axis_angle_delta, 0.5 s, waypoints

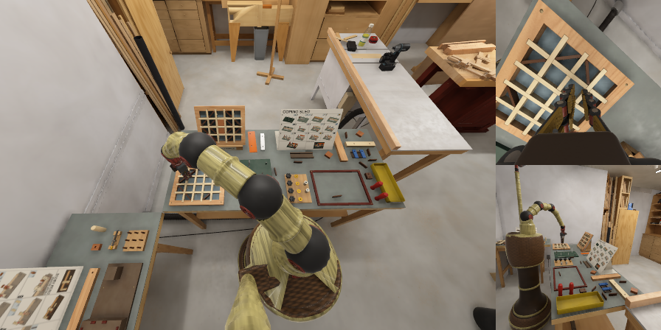R 587 462 925, -1 0 -100, 87 50 0, 14. Base. Camera 45 186 1890, 48 -11 -87, -22 -98 1

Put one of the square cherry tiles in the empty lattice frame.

position: 0.2 -19.9 5.3; rotation: -0.02 0.01 -1.00 17.2; gripper: 5.4
base: 0.0 0.0 0.0
